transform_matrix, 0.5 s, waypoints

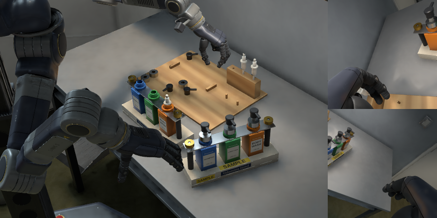R 271 -521 384, 0 0 -100, 98 20 0, 96, tips 15 -12 123, 21 106 124, 4 106 125, -13 107 122, -28 104 102. L 579 84 203, -1 -2 -100, -89 46 0, 24, tips 15 -27 124, 24 -66 125, 6 -66 125, -10 -40 65, -22 -40 59. Base. Camera 212 -1287 1160, 10 77 -63, 98 -19 -7
right matrix: -0.197 0.980 -0.002 0.271 0.980 0.197 0.004 -0.521 0.004 -0.001 -1.000 0.384; gripper: 0.096; thumb: 0.015 -0.012 0.123; index: 0.021 0.106 0.124; middle: 0.004 0.106 0.125; ring: -0.013 0.107 0.122; little: -0.028 0.104 0.102
left matrix: -0.455 -0.890 -0.007 0.579 -0.890 0.455 -0.019 0.084 0.020 -0.003 -1.000 0.203; gripper: 0.024; thumb: 0.015 -0.027 0.124; index: 0.024 -0.066 0.125; middle: 0.006 -0.066 0.125; ring: -0.010 -0.040 0.065; little: -0.022 -0.040 0.059
base: 0.000 0.000 0.000

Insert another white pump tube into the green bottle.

right matrix: -0.197 0.980 -0.002 0.271 0.980 0.197 0.004 -0.522 0.004 -0.001 -1.000 0.384
left matrix: -0.043 -0.999 -0.001 0.706 -0.999 0.043 0.001 0.156 -0.001 0.001 -1.000 0.198; thumb: 0.015 -0.028 0.124; middle: 0.006 -0.067 0.125
